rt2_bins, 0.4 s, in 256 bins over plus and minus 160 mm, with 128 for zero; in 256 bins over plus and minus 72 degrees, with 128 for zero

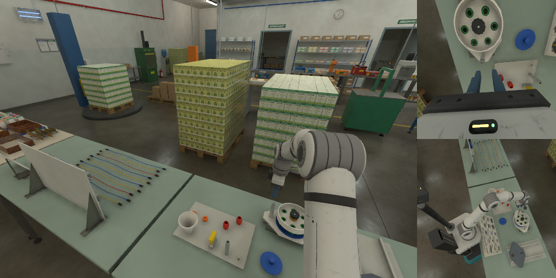R 656 -48 229, 0 0 -100, -95 30 0, 25. Base. Camera 14 164 838, 87 14 -48, 15 -99 0

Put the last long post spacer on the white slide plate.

0 87 173 134 128 128 128 185 128 128 128
